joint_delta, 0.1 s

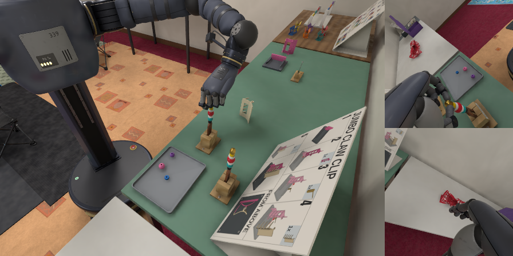R joints 114 67 -76 114 -94 94 -133, 477 -294 385, 0 0 -100, 100 0 0, 96, tips 15 -12 123, 21 106 124, 4 106 125, -13 107 122, -28 104 102. L joints 103 59 -106 80 132 -71 -70, 550 308 182, 0 0 -100, -14 99 0, 3, tips 18 -34 106, 19 -58 108, 7 -45 63, -10 -43 56, -22 -42 51. Torso joints 635. Base. Camera 903 -51 584, -56 44 -70, 63 77 -1

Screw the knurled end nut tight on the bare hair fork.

R500501500500501500499500 L472408519372533314247497t500493497i501507496m500500501r500500500l501501501 B500500500
